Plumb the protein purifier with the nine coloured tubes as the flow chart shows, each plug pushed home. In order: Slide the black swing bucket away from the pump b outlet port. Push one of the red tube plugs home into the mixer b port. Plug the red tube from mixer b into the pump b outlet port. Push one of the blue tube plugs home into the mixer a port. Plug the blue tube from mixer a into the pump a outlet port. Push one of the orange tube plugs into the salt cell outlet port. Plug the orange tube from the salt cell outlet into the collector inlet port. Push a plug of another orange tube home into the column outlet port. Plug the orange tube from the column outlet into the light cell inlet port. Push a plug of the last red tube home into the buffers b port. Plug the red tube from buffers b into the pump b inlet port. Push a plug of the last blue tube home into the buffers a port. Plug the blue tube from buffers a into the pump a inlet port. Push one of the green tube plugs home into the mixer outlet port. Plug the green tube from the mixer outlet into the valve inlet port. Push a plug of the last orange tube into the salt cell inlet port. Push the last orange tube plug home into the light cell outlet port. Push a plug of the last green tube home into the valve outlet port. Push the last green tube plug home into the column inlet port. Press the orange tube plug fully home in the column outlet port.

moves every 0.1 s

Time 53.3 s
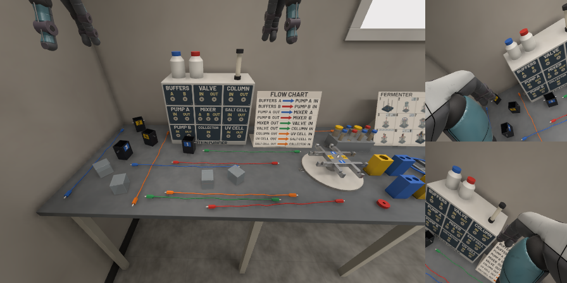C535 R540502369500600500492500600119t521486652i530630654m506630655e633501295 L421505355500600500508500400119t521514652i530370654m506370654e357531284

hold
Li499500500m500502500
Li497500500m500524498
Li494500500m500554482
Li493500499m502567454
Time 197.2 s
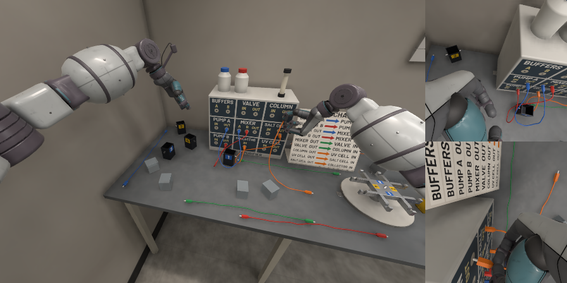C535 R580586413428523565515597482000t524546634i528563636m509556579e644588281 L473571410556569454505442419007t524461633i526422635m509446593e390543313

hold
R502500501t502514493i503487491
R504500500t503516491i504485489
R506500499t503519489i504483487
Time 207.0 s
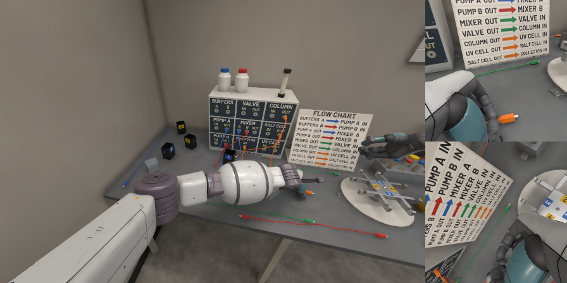C535 R643592372409527532535591524007t524539633i526578636m508555593e670566234 L604656365546587484473497404000t526450630i528432632m509445586e461594316

Lt502484492i503514493m500500496
L501499501t502481489i504518490m500500496
L501495500t502480489m500500496
L500489500t502481489i504517490m500500496
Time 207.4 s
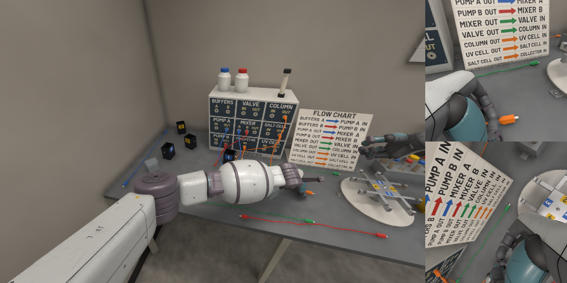C535 R643592372409527532535591524007t524539633i526578636m508555593e670566233 L604654364546587484473497404000t526450632i528433633m509445581e461594316

L500483500t501484491i503515492m500500496
L500478500t501487493i502512494e498488506
L500474499t500491496i501509496m500499497e498485507
L500478500i502509496m500498499e498488505
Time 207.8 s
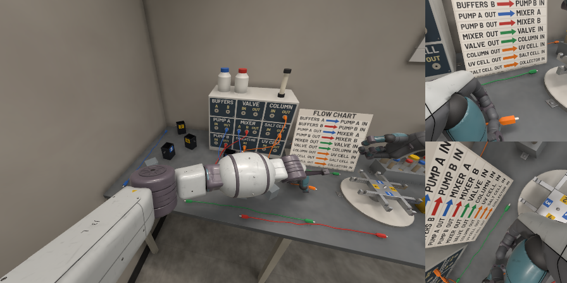C535 R643592372409527532535591524007t524539633i526578636m508555593e670566233 L604646365546588484473497404000t525450632i528433634m509445578e460589319

Lm500499500
Lt501490494i502510495
L500500500t500489494
hold
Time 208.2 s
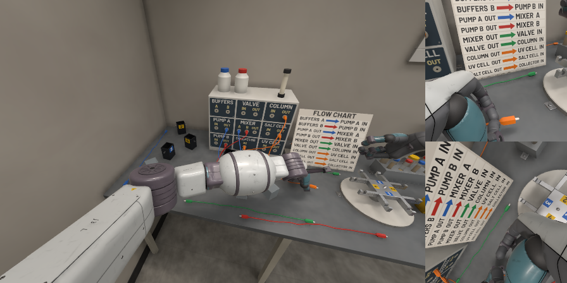C535 R643592372409527532535591524007t524539633i526578636m508555593e670566233 L604644365546588484473497404000t526450633i528433635m509444578e460588319

hold
hold
Lm500500501
hold
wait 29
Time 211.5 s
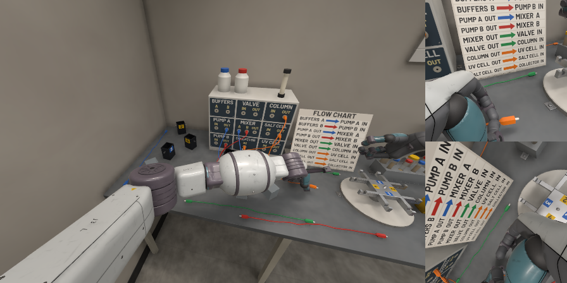C535 R643592372409527532535591524007t524539633i526578636m508555593e670566233 L604643365546587484473497404000t525450633i528433635m509444579e460588319

L499490500498497499500
L499481501497493498500
L498482501495489498500
L497490501493486497500e501503499
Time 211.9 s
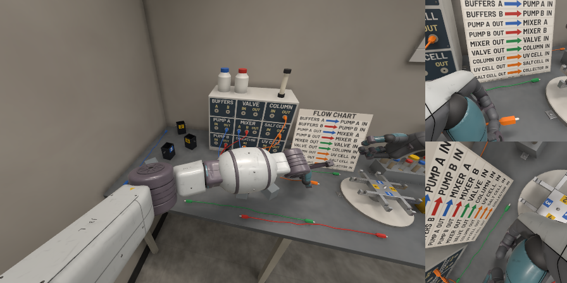C535 R643592372409527532535591524007t524539633i526578636m508555593e670566233 L604638365549586485482493402000t525450633i528433635m509444579e459588319

L495493502492484496500t501488493i502511494e500504499
L494493503492484496500t501485492i503513492e497497501
L492491504492484496500t501483490i503515491e497489504
L491490505492484496500e497492503
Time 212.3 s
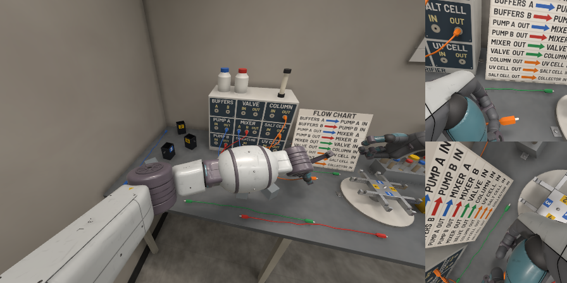C535 R643592372409527532535591524007t524539633i526578636m508555593e670566233 L602634366558580488505481402000t525450633i528433635m509444579e459587320

L489491507491484496500t501487493i503512494m500500499e496495503
L487490508491484496500t501488493i502512494e495487506
L486488509492484497500t500485491i500514492e494487505
L485489509492484497500t498487492i496511493e494485505
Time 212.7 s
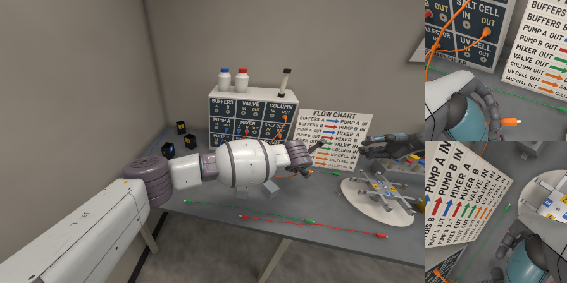C535 R643592372409527532535591524007t524539633i526578636m508555593e670566233 L597629370565575493526469409000t526450634i529434635m509444578e456583321

L484490509492484496500t501484491i501514491e492483506
L482488511492484496500t502482489i503517489e491488505
L480490512491484496500i503516490e492503500
L479491513491484496500t501486492i502513492e493511497
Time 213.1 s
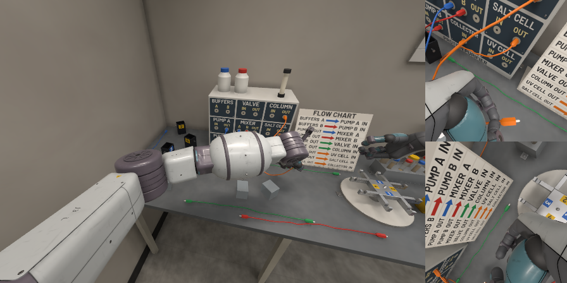C535 R643592372409527532535591524007t524539633i526578636m508555593e670566233 L589625375571570501545456422000t526450634i529434636m509444578e452580323

L478492513492484496500
L476494513492483497500t501483490i502516490
L474496514492483497500
L473498516492484496500t502483490
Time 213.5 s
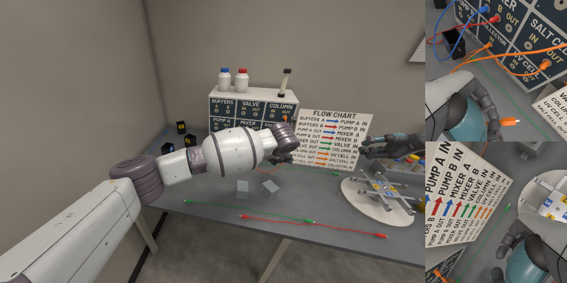C535 R643592372409527532535591524007t524539633i526578636m508555593e670566233 L579621381574567510559444441000t525450634i528434636m509444578e448583321

L473503517491484496500t502481488i503518488e489505498
L474507519491484496500e491505498
L479514521492484496500e497508497
L486521522492483496500t503479486i504520486m500500501e504512495
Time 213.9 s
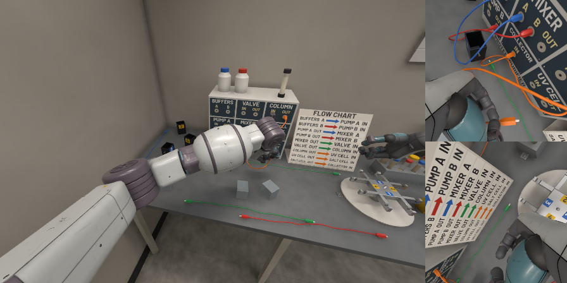C535 R643592372409527532535591524007t524539633i526578636m508555593e670566233 L568625389574564520566434464000t525450634i528434636m509444578e445587320

L494527521492483496500t504476484i505522484e514512495
L501530521492484496500t504475483i505523483e520510496
L504529524492484496500e523498500
L506525526493485496500e524485506
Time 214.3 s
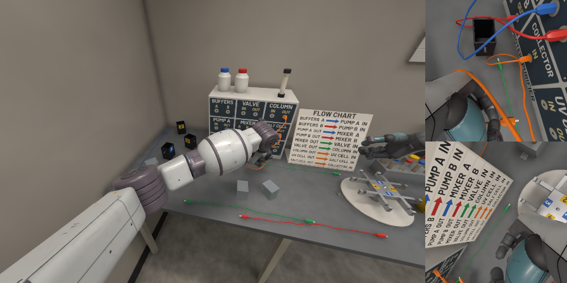C535 R643592372409527532535591524007t524539633i526578636m508555593e670566233 L567637399572562530567427489000t525449634i528433636m509444579e452590319

L506515526496489498500e522478508
L505507523498494499500e520478507
L504500519499498500500e516481505
L502499515e512485503
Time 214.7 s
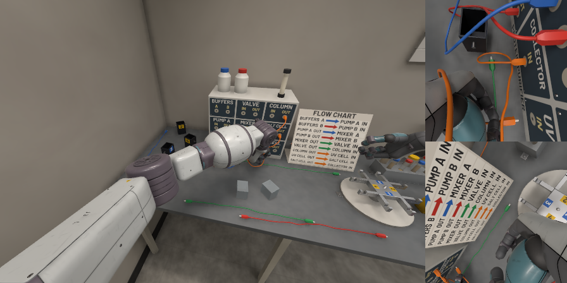C535 R643592372409527532535591524007t524539633i526578636m508555593e670566233 L569641409570562535566425500000t525449634i528433636m509444579e460581322

L502500507t504477485i505522485
Lt503481488i504519488m500500498
Lt502484490i503515491m500499497
Lt501488493i502512493m500499498
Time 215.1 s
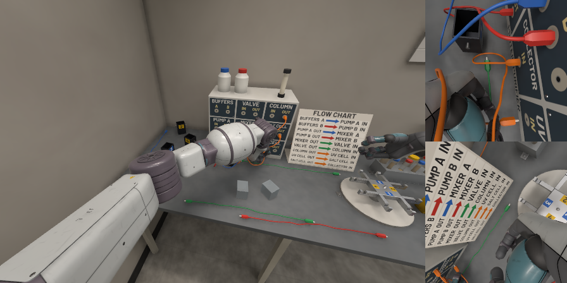C535 R643592372409527532535591524007t524539633i526578636m508555593e670566233 L570641411570562534566425500000t525450634i528434636m509444578e462579322

hold
Lm500501501
Lm500501502
hold
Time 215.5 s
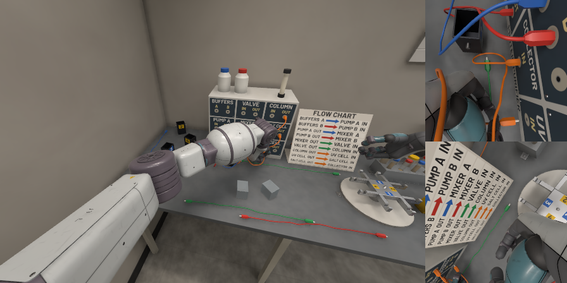C535 R643592372409527532535591524007t524539633i526578636m508555593e670566233 L570641411570562534567425500000t525450634i528434636m509444578e462579322

hold
hold
hold
hold
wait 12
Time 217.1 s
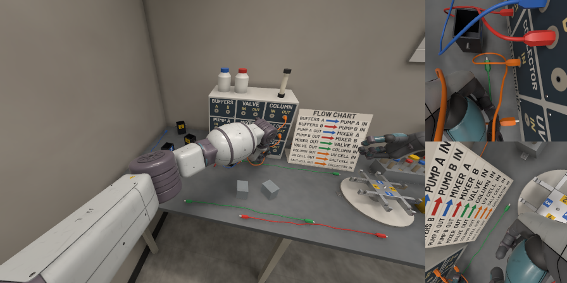C535 R643592372409527532535591524007t524539633i526578636m508555593e670566233 L570641411570562534567425500000t525450634i528434636m509444578e462579322

hold
hold
hold
hold
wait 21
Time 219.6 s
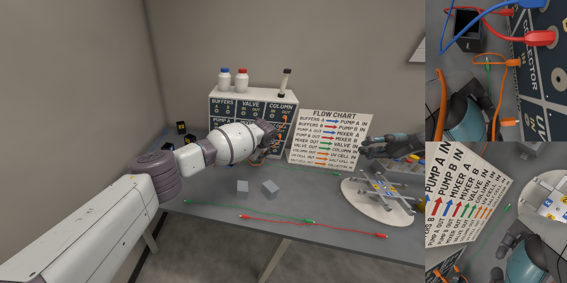C535 R643592372409527532535591524007t524539633i526578636m508555593e670566233 L570641411570562534567425500000t525450634i528434636m509444578e462579322

hold
L500497505
L500495509
L500496508
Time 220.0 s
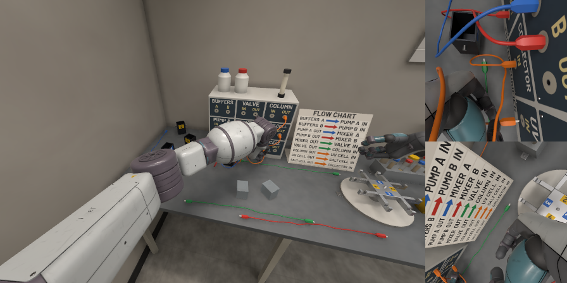C535 R643592372409527532535591524007t524539633i526578636m508555593e670566233 L570639414570562534567425500000t525450634i528434636m509444578e464578322

L501499505
L501500504
L501500504
L500500503
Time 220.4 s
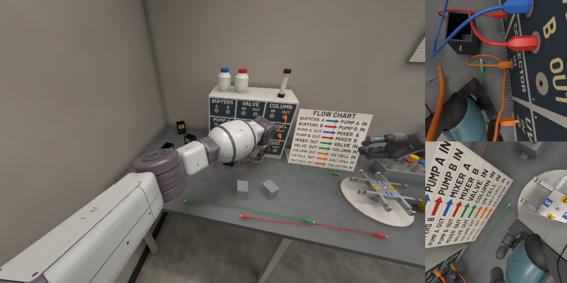C535 R643592372409527532535591524007t524539633i526578636m508555593e670566233 L570639415570562534567425500000t525450634i528434636m509444578e466578322

L501500502t502486491i503513492
L502502502t502484490i503515491
L503504502t503481488i504518489
L503504502t503479486i504520487
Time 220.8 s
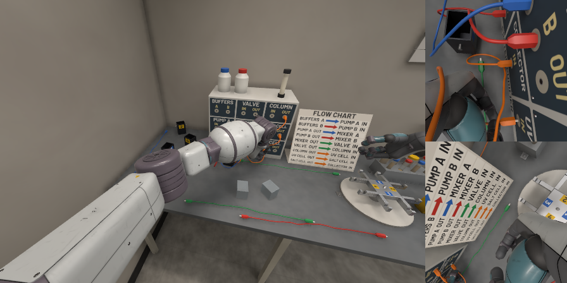C535 R643592372409527532535591524007t524539633i526578636m508555593e670566234 L571640415570562534566425500000t525450634i528434636m509444578e467578322

Lt504477484i505522485
Lt504475482i505523483
hold
hold
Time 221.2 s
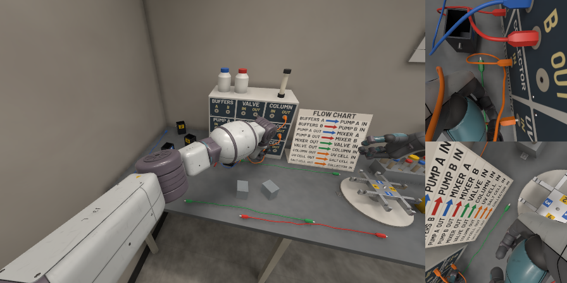C535 R643592372409527532535591524007t524539633i526578636m508555593e670566234 L571640415570562535566425500000t525449634i528434636m509444578e467578322

L500500505
L501500508
L501500511t504475483
L502500512
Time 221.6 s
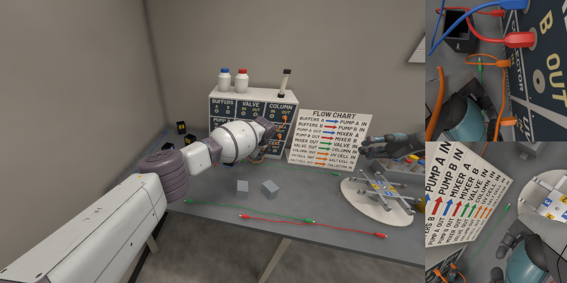C535 R643592372409527532535591524007t524539633i526578636m508555593e670566234 L571640417570562534566425500000t525449634i528433636m509444578e468578322

L502501514e511491500
L502502513e510490501
Le509492501
hold
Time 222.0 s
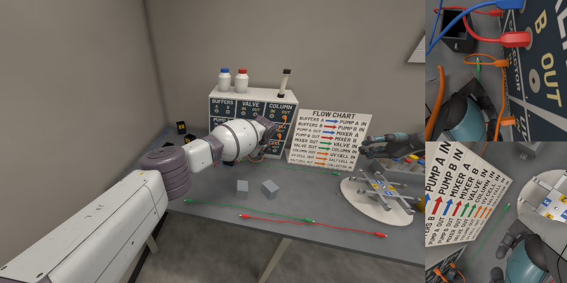C535 R643591372409527532535590524007t524539633i526578636m508555593e670566235 L572640418570562535566425500000t525449634i527433635m509444578e470576323

hold
hold
L499501506
L499500500i505524484
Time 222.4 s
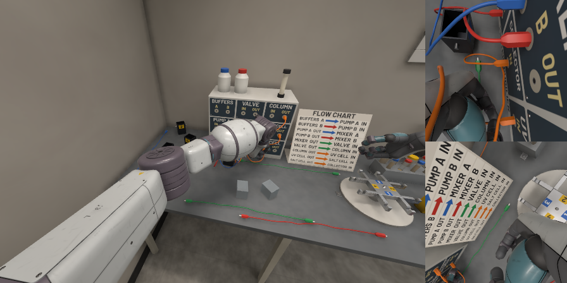C535 R643591372409527532535591524007t524539633i526578636m508555593e670566234 L571640417570562535566425500000t525449634i528433636m509444578e469576323

L499500499t503484488i504516489m500501504
L499500499t500499495i500501496m500502509
Lt500510499i499491499m500499510
Lt500512499i499488500m500500511
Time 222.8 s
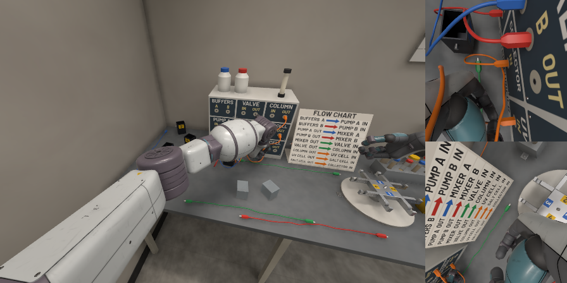C535 R643592372409527532535591524007t524539633i526578636m508555593e670566233 L571640417570562535567425500000t525453632i527429634m509445587e468576322

hold
Lt499507501i499496501
hold
hold
hold
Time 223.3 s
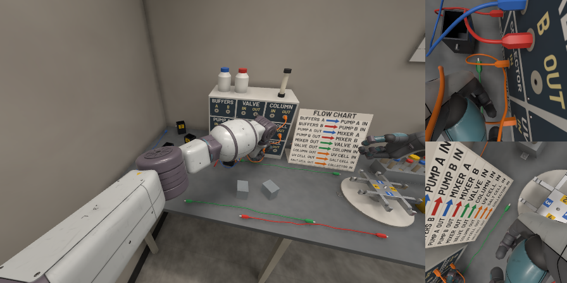C535 R643592372409527532535591524007t524539633i526578636m508555593e670566233 L571640417570562534567425500008t524463633i526422635m509446593e468576322

hold
Lt500499500
hold
L496496501
L493491500
L496486491t500499500
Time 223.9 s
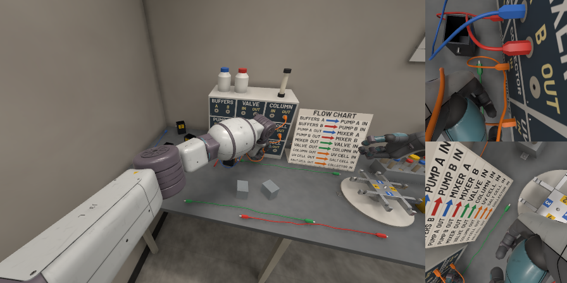C535 R643592372409527532535591524007t524539633i526578636m508555593e670566233 L569637416570562535566425500008t524462633i526422635m509446593e465575323

L501483478e481495503
L504477467e477493504
L505472459e476493504
L504471455e479504500
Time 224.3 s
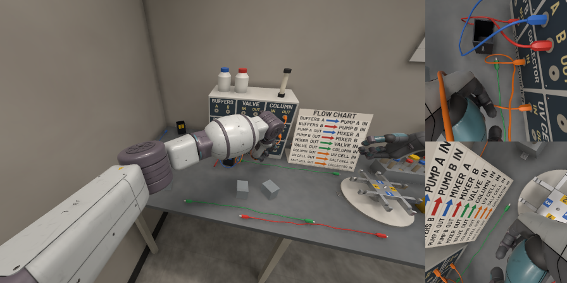C535 R643592372409527532535591524007t524539633i526578636m508555593e670566233 L571629404570562535566425500007t524461633i526422635m509446593e456573324

L501471455e487530492
L496471456499501500500e494549484
L490474457e498553481
L486475458e498542482
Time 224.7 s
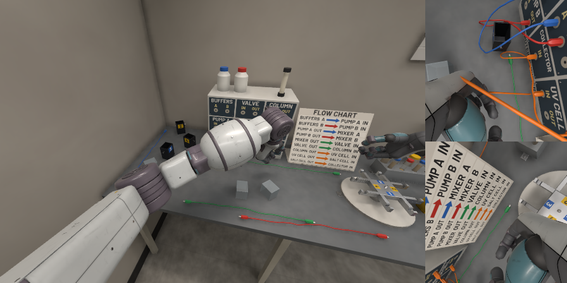C535 R642593371409527531535591523007t524539633i526578636m508555593e669566231 L570617385573561532565424496005t524461633i529426635m509445593e452589317

L481476456i497495501e498532485
L496493492501500500500t500499500e500500500 B500500500
R495491490 L497494496501498500500i494495501e501494503
hold
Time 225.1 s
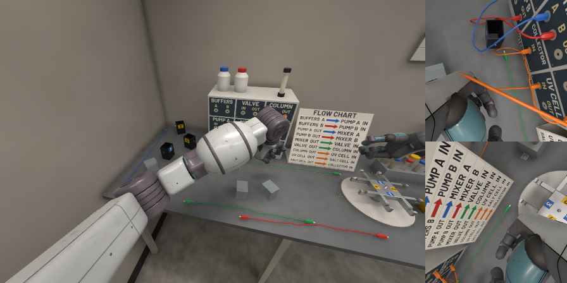C535 R643592372409527532535591524007t524539633i526578636m508555593e670566233 L572615385578557526561422487006t524460633i528423636m509445593e451594316

Li495498500
hold
hold
hold
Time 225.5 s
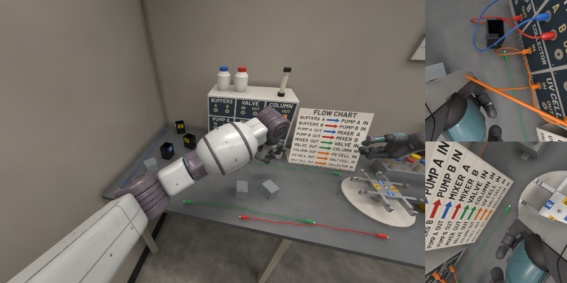C535 R643593372409527531535591524007t524539633i526578636m508555593e669566232 L571616384577558527562422488005t524460633i526424635m509445593e450595315

hold
Li498500500
Li500502500
Li500502499
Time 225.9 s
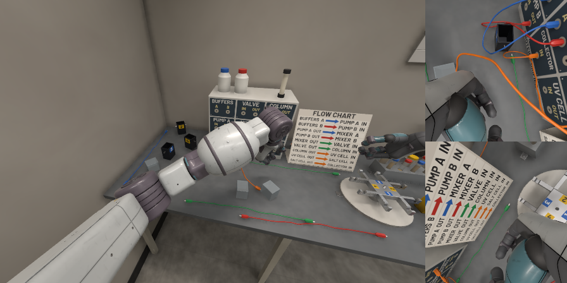C535 R643592372409527532535591524007t524539633i526578636m508555593e670566234 L570615383574559531564423493006t524460633i526422636m509445593e452595317

hold
hold
R499498498
hold
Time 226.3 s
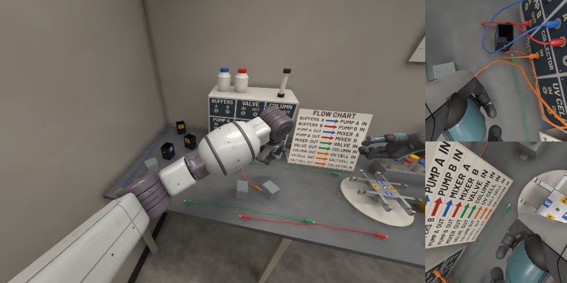C535 R643592372409527532535591524007t524539633i526578636m508555593e670566234 L570615383574560531564424494006t524460633i526423635m509445593e452595317

hold
hold
hold
hold
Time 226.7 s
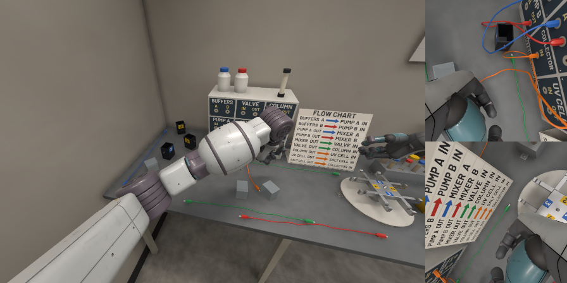C535 R643592372409527532535591524007t524539633i526578636m508555593e670566233 L570615383574560531564424494006t524460633i526423635m509445593e452595317

hold
hold
hold
hold
hold
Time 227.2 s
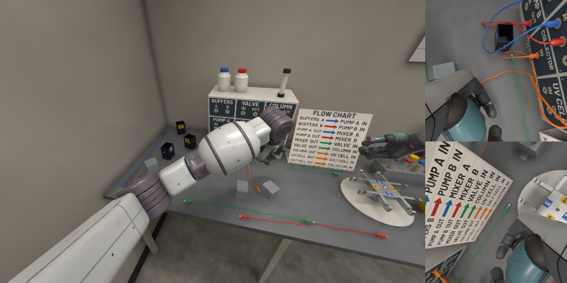C535 R643592372409527532535591524007t524539633i526578636m508555593e670566233 L570615383574560531564424494006t524460633i526423635m509445593e452594317

L510501502507502499500t500501500i500499500e498495502
L521501503514504499500e499493503
L526500503517506498500e500491504
L526499502517507498500e501495503
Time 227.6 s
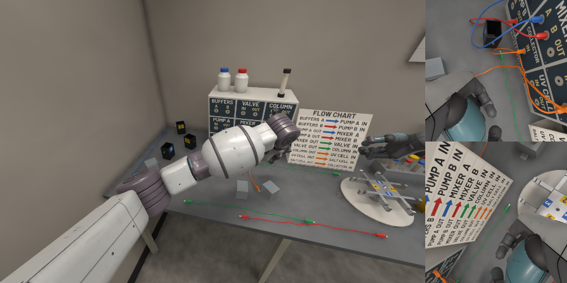C535 R643592372409527532535591524007t524539633i526578636m508555593e670566233 L577615384577553536562425478007t524461633i526422635m509445593e452592318

L524497502518507498500e501497501
L523496500518507498500e500495502
L521494499518507497500e498495502
L520495498517508497500e499500501
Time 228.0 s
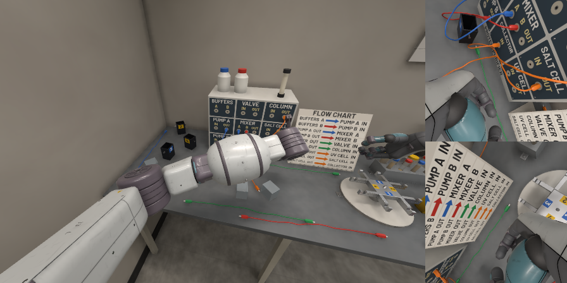C535 R643592372409527532535591524007t524539633i526578636m508555593e670566233 L588612385582542540557432453007t524461633i526422635m509445593e453590319

L519494497517508498500
L518494496517508498500e501513494
L516494495517509498500e500522489
L514494494517509498500e499527487
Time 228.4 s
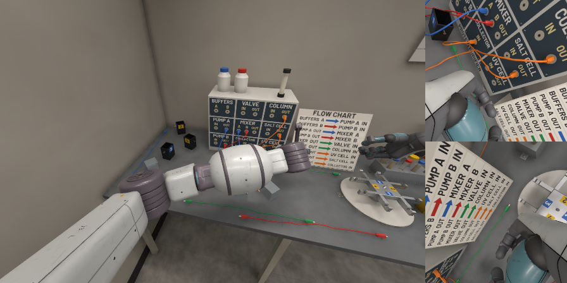C535 R643592372409527532535591524007t524539633i526578636m508555593e670566233 L596609384588530538548446431007t524461633i526422635m509445593e453594317

L511494493517509498500e498528486
L510496493516510498500e496529484
L507497494516510498500e495528483
L505498493516510498500e493528483
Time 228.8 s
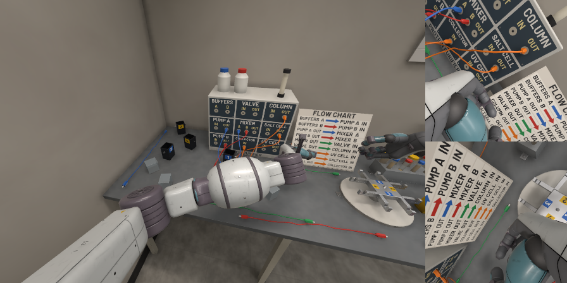C535 R643592372409527532535591524007t524539633i526578636m508555593e670566233 L600607380593521530536463414007t524461633i526422635m509445593e452605311

L502499493516511499500e491527484
L500500493516511499500e489524484
L496500494516511499500e485515489
L494502494515511500500e481507494
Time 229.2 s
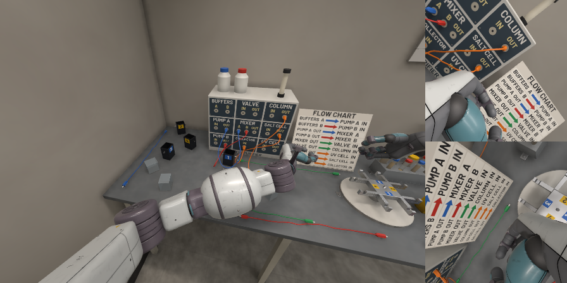C535 R643592372409527532535591524007t524539633i526578636m508555593e670566233 L601606377597515519521484404007t524461633i526422635m509445593e448613306

L490504495515512500500e477503498
L488505496515513501500
L484506498514513502500
L482505499513513502500
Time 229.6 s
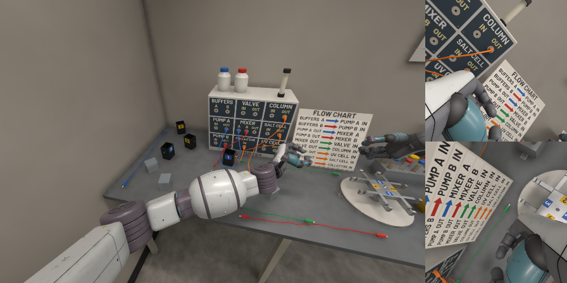C535 R643592372409527532535591524007t524539633i526578636m508555593e670566233 L598607374599514506506504400007t524461633i526422635m509445593e438613306

L479507501513513502500
L477507502513513503500
L475507502513514504500
L474506502512514504500
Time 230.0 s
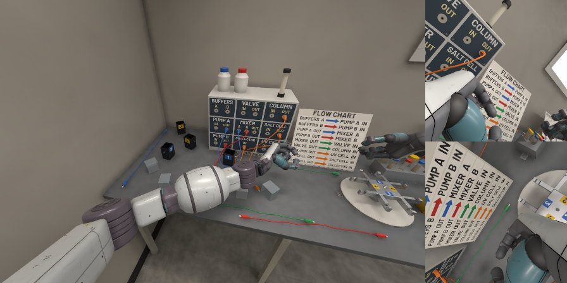C535 R643592372409527532535591524007t524539633i526578636m508555593e670566233 L587611373597520489484525404007t524461633i526422635m509445593e428609306

L473507503511514505500
L474506503511514506500
L475507504511514507500
L476507503510515508500e487476510
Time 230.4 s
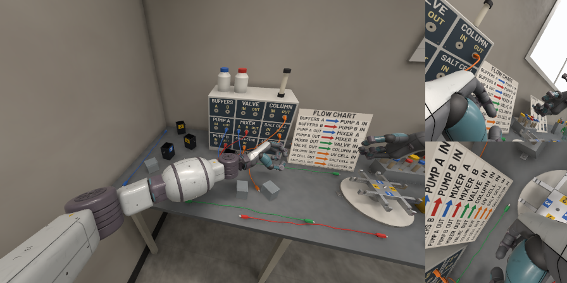C535 R643592372409527532535591524007t524539633i526578636m508555593e670566233 L576614374591531474463537415007t524461633i526422635m509445593e419601309

L477507502509515509500e491474511
L479508502508514509500e493471512
L480508502508514510500e497469513
L482509502508514511500e500469514
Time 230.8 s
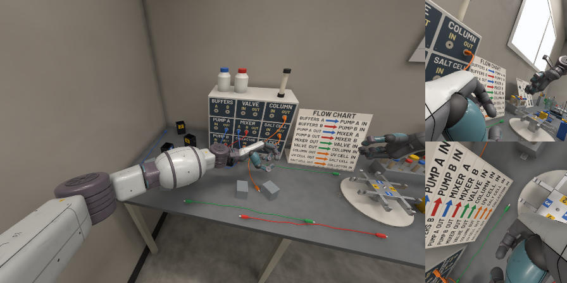C535 R643592372409527532535591524007t524539633i526578636m508555593e670566233 L568618373581545462444541428007t524461633i526422635m509445593e416590314

L484509502507514512500e503468514
L485511501506513513500
L486511501506513513500
L486513501506513514500
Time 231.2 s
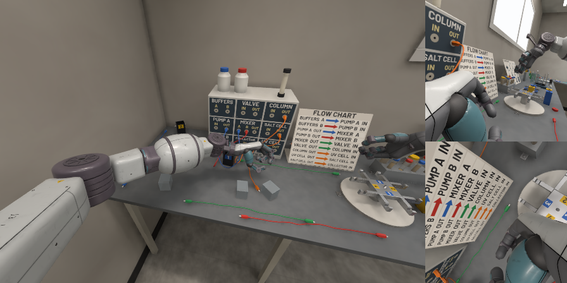C535 R643592372409527532535591524007t524539633i526578636m508555593e670566233 L560623373563561453425536445007t524461633i526422635m509445593e418578319

L488517501505512515500
L489520502504511515500
L489525502504511515500e522485508
L490527502504510516500e524488507
